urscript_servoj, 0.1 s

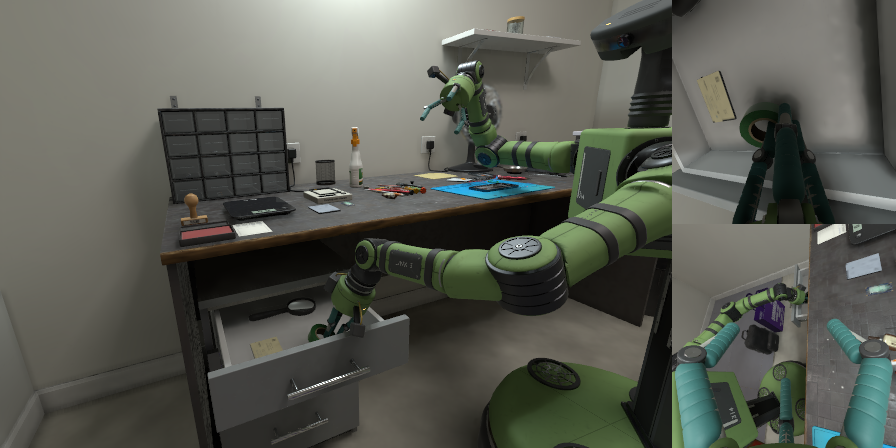R joints 85 44 -29 103 -71 90 -2, 449 -111 508, 27 79 -55, 94 -34 -3, 102. L joints 62 39 -73 74 56 -60 3, 644 242 37, 45 -5 -89, -52 -83 -22, 17. Torso joints 428. Camera 385 865 483, 35 -90 -27, -94 -35 -3
servoj([1.4756, 0.7651, -0.4996, 1.8037, -1.2402, 1.5778, -0.0269]) # right
rq_move(0) # right
servoj([1.0887, 0.6793, -1.2805, 1.2970, 0.9755, -1.0414, 0.0567]) # left
rq_move(213) # left
set_torso([0.428])

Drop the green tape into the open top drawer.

servoj([1.0892, 0.6788, -1.2772, 1.2911, 0.9878, -1.0415, 0.0478]) # left
rq_move(147) # left
